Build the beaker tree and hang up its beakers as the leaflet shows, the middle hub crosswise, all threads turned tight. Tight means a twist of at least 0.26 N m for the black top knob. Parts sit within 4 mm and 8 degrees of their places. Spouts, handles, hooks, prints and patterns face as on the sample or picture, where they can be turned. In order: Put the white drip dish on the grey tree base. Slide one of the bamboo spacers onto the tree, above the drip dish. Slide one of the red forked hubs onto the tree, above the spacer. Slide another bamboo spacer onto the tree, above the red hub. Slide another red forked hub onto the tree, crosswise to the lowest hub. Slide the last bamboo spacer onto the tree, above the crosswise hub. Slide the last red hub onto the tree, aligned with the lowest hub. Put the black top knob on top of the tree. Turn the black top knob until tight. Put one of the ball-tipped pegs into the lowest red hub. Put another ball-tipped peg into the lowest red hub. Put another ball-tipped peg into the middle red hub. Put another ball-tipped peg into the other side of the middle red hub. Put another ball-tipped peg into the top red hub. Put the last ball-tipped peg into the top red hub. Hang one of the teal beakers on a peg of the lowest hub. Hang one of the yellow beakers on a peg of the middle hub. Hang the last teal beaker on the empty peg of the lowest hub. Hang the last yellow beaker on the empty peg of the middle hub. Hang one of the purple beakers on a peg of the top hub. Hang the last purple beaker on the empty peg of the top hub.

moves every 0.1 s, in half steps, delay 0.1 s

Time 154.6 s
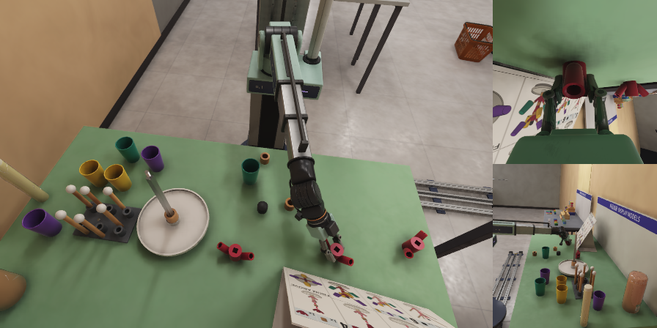C555 R574696302549572451571500570039e545653356

R498446500500502500500
R492428501500504500500
R475410504500516500500
R454398509500526500500
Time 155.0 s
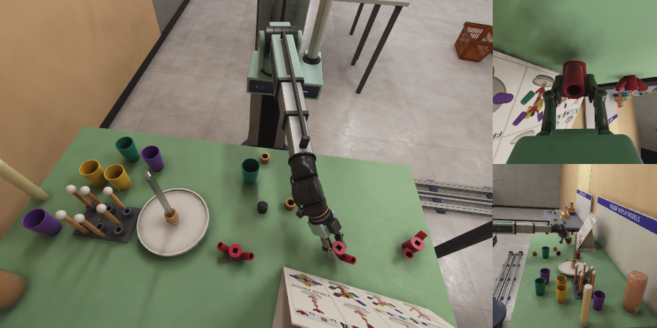C555 R573689302548572450572500570039e545647356

R435402513500538500500
R422412515498546500500
R416424514498550500500
R414432516498550500500
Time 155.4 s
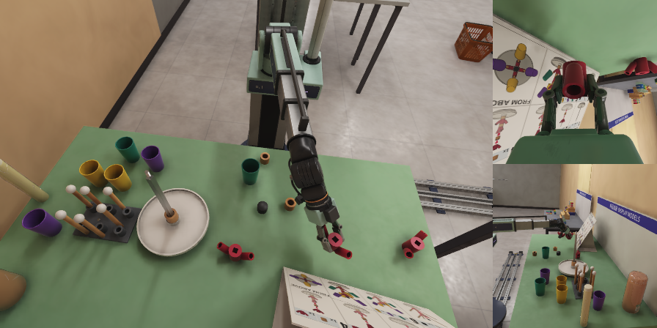C555 R564674304539572443583500556039e542634361

R412438516500550500500
R412442516500552500500
R412444516500552500500
R414446516498552500500
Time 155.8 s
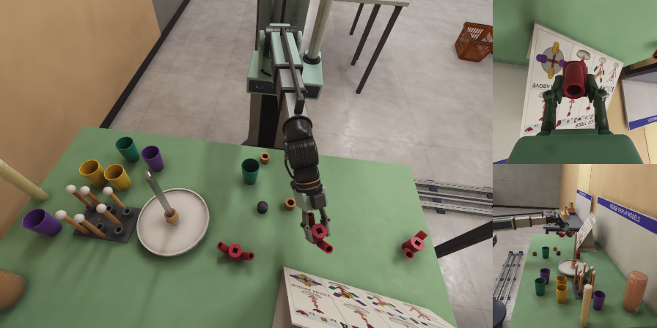C555 R552664306524572435594500534039e539625369

R414446516498552502500
R414448518500552502500
R412448518500552502500
R412450518500552500500
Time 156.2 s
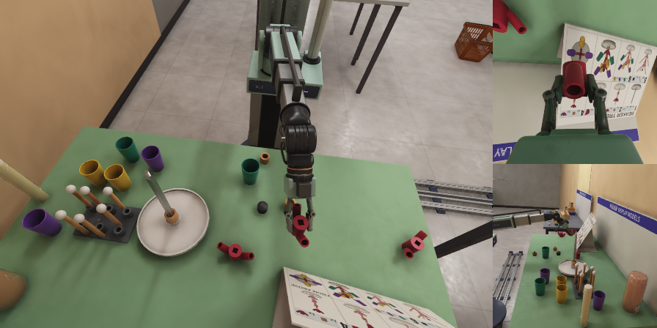C555 R537655309502572430600500503039e536618373

R412448518500552500500
R412448518500550500500
R412448518500550502500
R414448518500552502500
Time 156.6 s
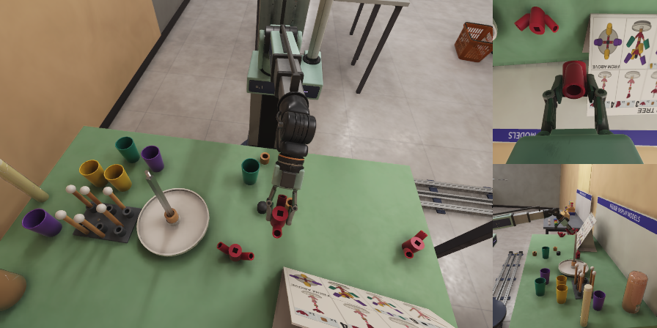C555 R524648311485572432598500478039e534611374

R414450518500552502500
R414448518498552500500
R412450520498552500500
R412450520500552500500
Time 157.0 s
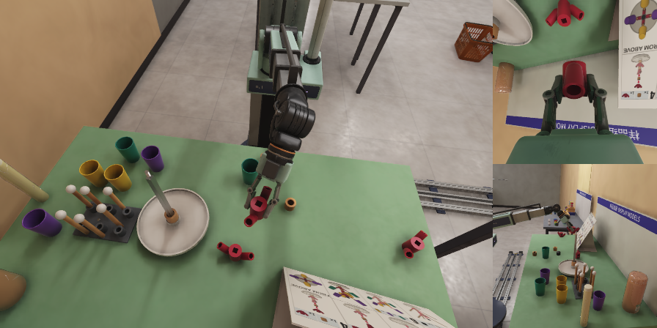C555 R509638314464572440586501449039e531604372

R414450520500552502500
R414448520500550502500
R414450520500550502500
R414450520500550500500
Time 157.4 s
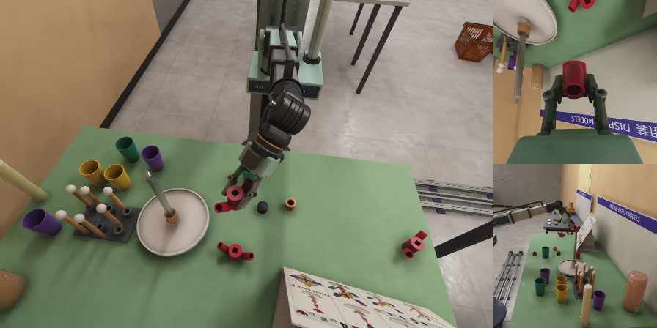C555 R495631317449572453568500427039e526597368

R415450520500552500500
R415450520500552500500
R414450520500552502500
R414450520500552502500
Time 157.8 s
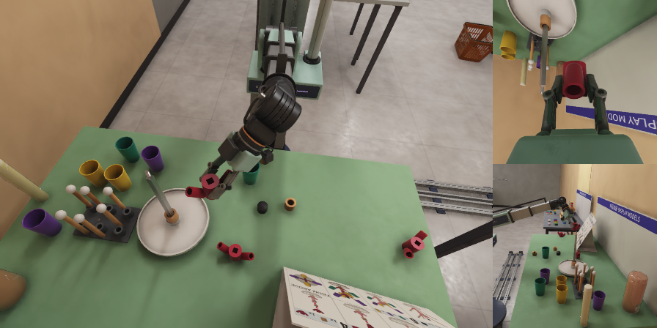C555 R482624320439572466548500412039e519590361

R414450520500552502500
R414452520500552500500
R415456520500550500500
R415458522500550500500
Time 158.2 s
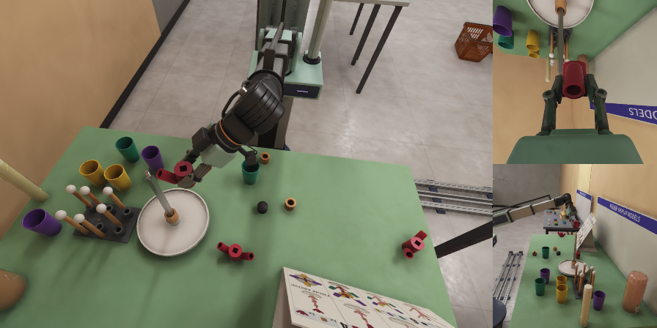C555 R467615323431571487518500402039e510582353

R415462522500550500500
R415466520500550500500
R422478519500546500500
R432490517500540500500
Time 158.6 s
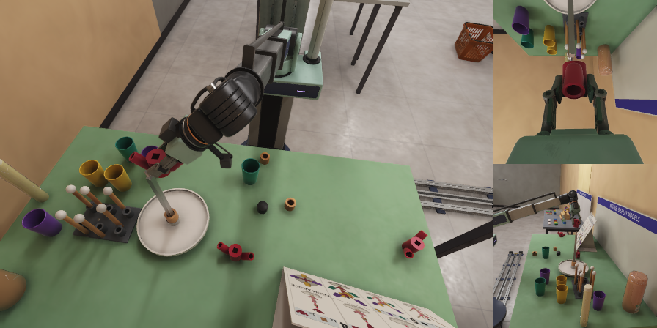C555 R453608326431572507490500400039e498576345

R453504512500528500500
R470514507500518500500
R485516504
hold
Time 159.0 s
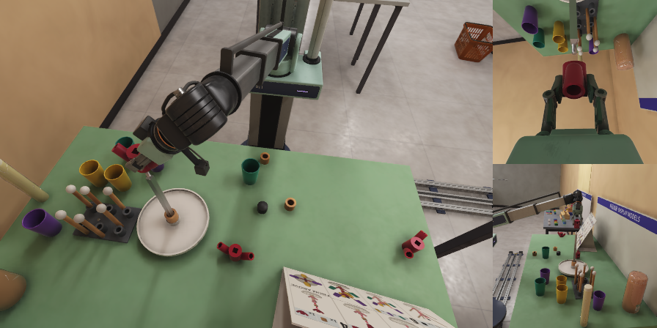C555 R444608328433572519472500404039e489576340

hold
hold
hold
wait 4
R500508500502500502500
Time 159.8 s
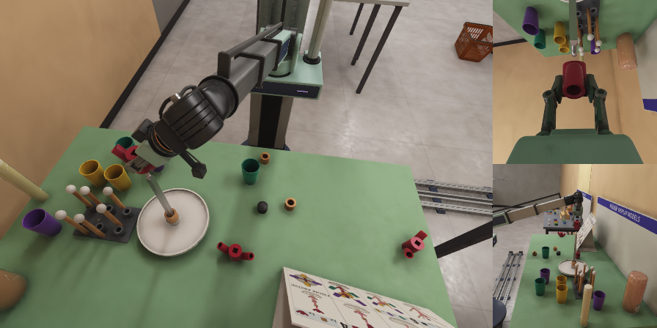C555 R443609329433572520471500404039e488577340

R502520500
R502528498
R502532498
R500534500
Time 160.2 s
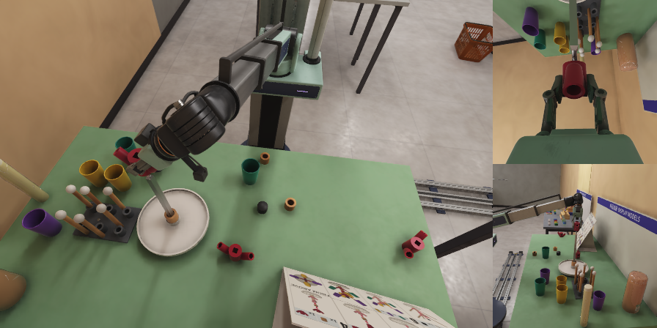C555 R443612329433571521471500404039e489579340

R500536500
R500536500
R500536500
R500538500
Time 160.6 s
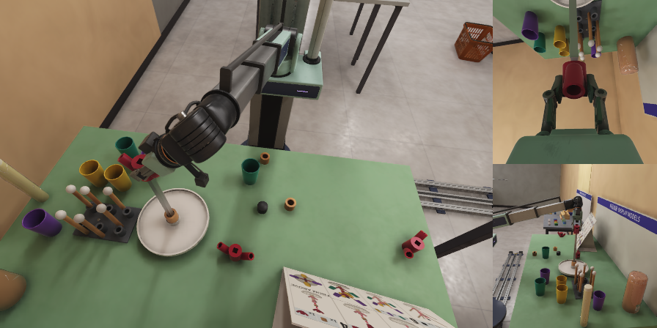C555 R444618329432571521471500404039e489584340

R500544500
R500560500
R498580502
R498598502
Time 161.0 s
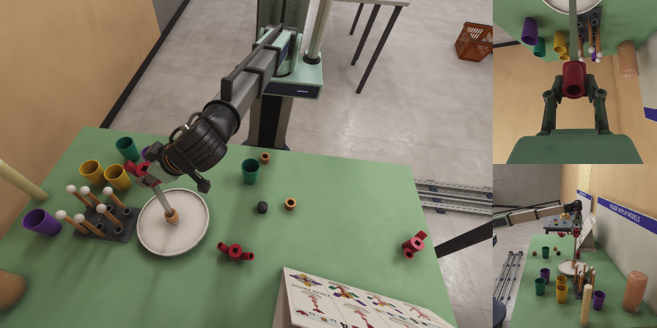C555 R444624328433571521471500404039e489591340

R498612502
R498624502
R498628502
R498630502
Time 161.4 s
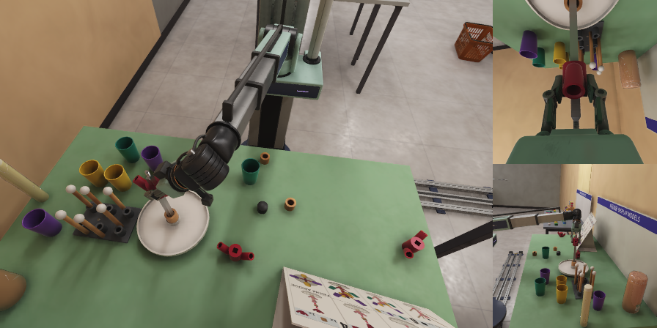C555 R444643329432571521471500404039e489605340

R496628501
R496618501
R496602501
R496580501
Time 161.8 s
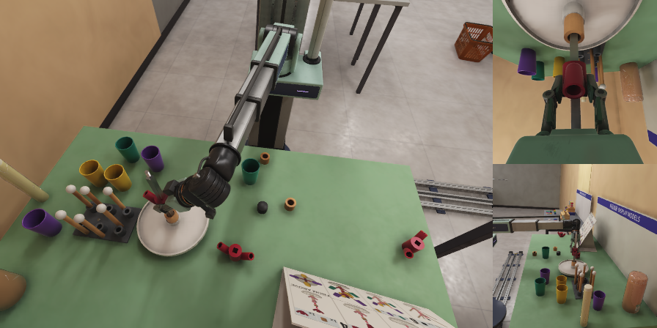C555 R444663328433571521471500404039e489623341

R496562501
R498546502
R496532501
R496520501
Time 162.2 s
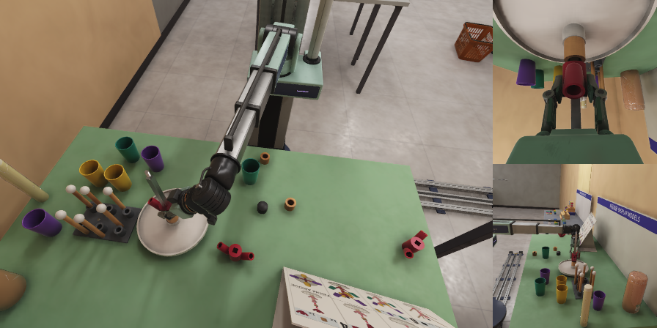C555 R444673329433571521471500404039e489633341

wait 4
R500500500500500500500
hold
hold
hold
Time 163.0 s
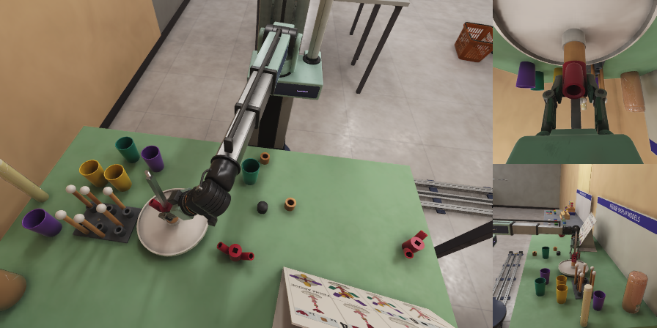C555 R444674329433571520471500404039e489635341

hold
hold
hold
R500500500
R500500500500500500516
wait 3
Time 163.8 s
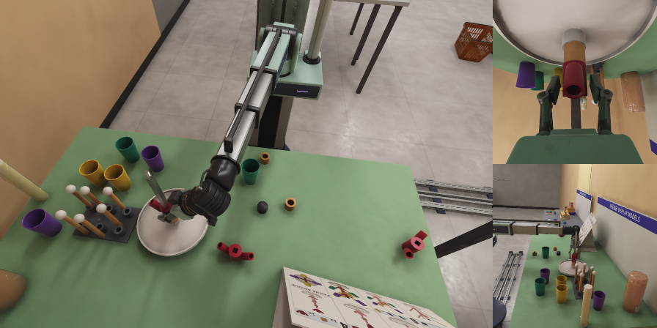C555 R444674329433571520471500404055e489635341

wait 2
R509492497
R519484495502500500500
R534472489
R547462486
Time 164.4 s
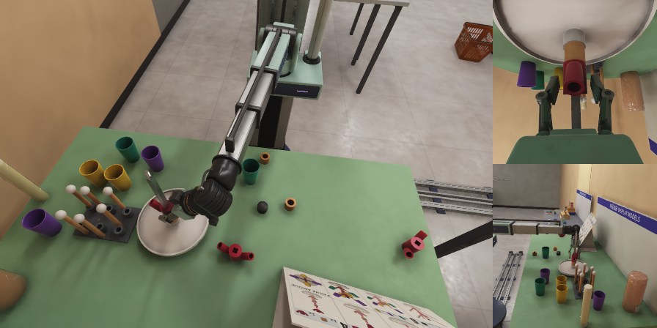C555 R445673328433571521471500404055e490634341

R566450481500498500500
R586444480
R608452486498496498500
R625464494499496496500
